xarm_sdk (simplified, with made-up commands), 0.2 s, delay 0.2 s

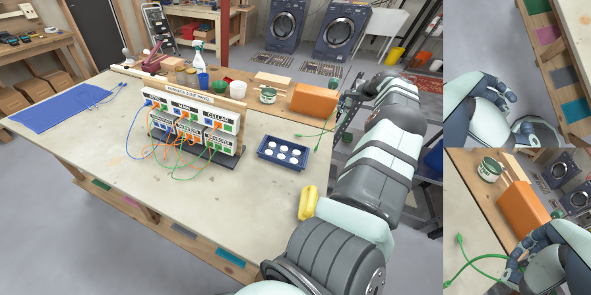R 327 -816 242, 7 7 -99, 71 -71 0, 0, tips 15 31 91, 16 42 92, 5 38 52, -8 36 47. L 460 327 346, -20 -79 -57, -58 -37 72, 20, tips 14 -17 90, 14 -62 91, 5 -37 62, -8 -34 55. Base. Head -37 46. Camera 117 -51 681, 55 -42 -72, -61 -79 0
right.set_servo_cartesian([327.1, -816.5, 242.4, -180.0, -5.8, 45.0])
right.set_gripper_position(0)
right.move_thumb(14.7, 31.1, 90.7)
right.move_index(16.0, 42.5, 92.1)
right.move_middle(5.3, 38.2, 52.3)
right.move_ring(-8.3, 35.9, 46.9)
left.set_servo_cartesian([459.5, 326.5, 345.7, 128.5, -22.7, -31.5])
left.set_gripper_position(207)
left.move_thumb(13.6, -17.0, 90.3)
left.move_index(13.8, -61.7, 91.3)
left.move_middle(5.3, -36.7, 62.1)
left.move_ring(-8.1, -33.7, 55.3)
base.move(0.0, 0.0, 0.0)
head.move(-37.5, 45.9)

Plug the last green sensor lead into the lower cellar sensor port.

right.set_servo_cartesian([327.2, -816.4, 242.5, -180.0, -5.8, 45.0])
right.move_thumb(15.5, 38.5, 87.0)
right.move_index(17.9, 35.3, 87.4)
right.move_middle(5.3, 37.7, 52.5)
right.move_ring(-8.2, 35.9, 46.9)
left.set_servo_cartesian([459.5, 326.6, 345.8, 128.5, -22.8, -31.5])
left.set_gripper_position(209)
left.move_thumb(13.5, -17.1, 90.2)
left.move_index(13.3, -61.8, 91.1)
left.move_middle(5.4, -36.7, 61.5)
left.move_ring(-8.2, -33.7, 55.4)
head.move(-37.4, 45.9)
